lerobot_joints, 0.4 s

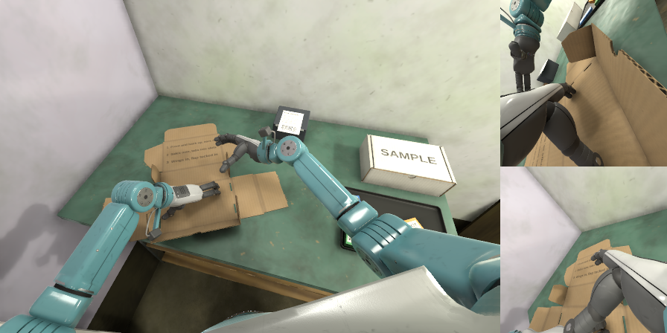R joints 26 12 -22 75 72 -44 37, 546 -33 124, -4 97 -24, 95 -4 -31, 96, tips 15 -36 106, 21 130 107, 4 130 108. L joints 26 13 -34 81 42 -58 -53, 479 64 -4, 23 5 -97, -27 96 -1, 96, tips 15 37 105, 21 -131 106, 4 -131 107. Torso joints 406. Base. Head -15 52. Camera 109 -19 616, 60 -16 -79, -26 -97 0
{"right_j1.pos": 26.2, "right_j2.pos": 12.3, "right_j3.pos": -21.6, "right_j4.pos": 75.5, "right_j5.pos": 72.2, "right_j6.pos": -44.0, "right_j7.pos": 36.5, "right_grip.pos": 100, "right_thumb_x.pos": 14.9, "right_thumb_y.pos": -36.3, "right_thumb_z.pos": 106.5, "right_index_x.pos": 20.7, "right_index_y.pos": 130.1, "right_index_z.pos": 106.6, "right_middle_x.pos": 3.7, "right_middle_y.pos": 130.2, "right_middle_z.pos": 108.2, "left_j1.pos": 25.5, "left_j2.pos": 12.9, "left_j3.pos": -34.5, "left_j4.pos": 81.3, "left_j5.pos": 42.0, "left_j6.pos": -58.0, "left_j7.pos": -52.8, "left_grip.pos": 100, "left_thumb_x.pos": 14.6, "left_thumb_y.pos": 37.1, "left_thumb_z.pos": 105.3, "left_index_x.pos": 20.6, "left_index_y.pos": -131.2, "left_index_z.pos": 105.8, "left_middle_x.pos": 3.5, "left_middle_y.pos": -131.2, "left_middle_z.pos": 107.4, "t1.pos": 405.7, "forward.pos": 0.0, "left.pos": 0.0, "turn_left.pos": 0.0, "pan.pos": -14.9, "tilt.pos": 51.9}

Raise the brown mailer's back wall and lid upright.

{"right_j1.pos": 27.9, "right_j2.pos": 10.3, "right_j3.pos": -23.4, "right_j4.pos": 62.5, "right_j5.pos": 82.6, "right_j6.pos": -40.1, "right_j7.pos": 21.6, "right_grip.pos": 100, "right_thumb_x.pos": 15.1, "right_thumb_y.pos": -35.8, "right_thumb_z.pos": 107.0, "right_index_x.pos": 20.7, "right_index_y.pos": 130.2, "right_index_z.pos": 106.6, "right_middle_x.pos": 3.8, "right_middle_y.pos": 130.3, "right_middle_z.pos": 108.1, "left_j1.pos": 25.6, "left_j2.pos": 12.5, "left_j3.pos": -34.8, "left_j4.pos": 79.3, "left_j5.pos": 42.2, "left_j6.pos": -57.2, "left_j7.pos": -53.8, "left_grip.pos": 100, "left_thumb_x.pos": 16.0, "left_thumb_y.pos": 35.1, "left_thumb_z.pos": 108.1, "left_index_x.pos": 22.0, "left_index_y.pos": -127.1, "left_index_z.pos": 108.6, "left_middle_x.pos": 5.8, "left_middle_y.pos": -130.2, "left_middle_z.pos": 109.4, "t1.pos": 405.1, "forward.pos": 0.0, "left.pos": 0.1, "turn_left.pos": 0.0, "pan.pos": -14.9, "tilt.pos": 52.0}
